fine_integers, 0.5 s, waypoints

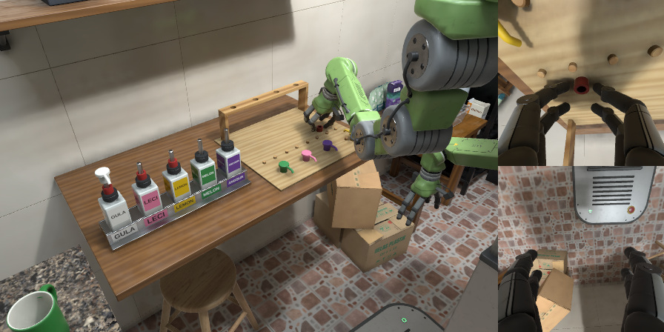R 252 -188 713, 0 0 -100, 0 100 0, 126, tips 18 -74 147, 18 74 147, -18 74 147, -18 -74 147. L 617 -30 942, 41 -7 -91, 17 99 0, 34, tips 18 25 147, 18 -25 147, -18 -25 146, -18 25 146. Base. Camera -244 773 1584, 70 -41 -58, -53 -85 -3
25170,-18815,71261,-1,-31397,-8,12610,1842,-7385,14667,1842,7367,14673,-1842,7366,14673,-1842,-7366,14673,61682,-3019,94164,2315,27030,-535,3376,1836,2495,14700,1842,-2481,14675,-1842,-2503,14643,-1842,2462,14637,0,0,0

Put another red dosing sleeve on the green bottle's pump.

25154,-18810,71266,-1,-31408,5,12610,1842,-7381,14669,1842,7362,14675,-1842,7362,14675,-1842,-7362,14675,61678,-3029,94123,2320,27024,-544,1060,1836,1416,14699,1842,-1414,14673,-1842,-1253,14645,-1842,1262,14638,5,2,-2
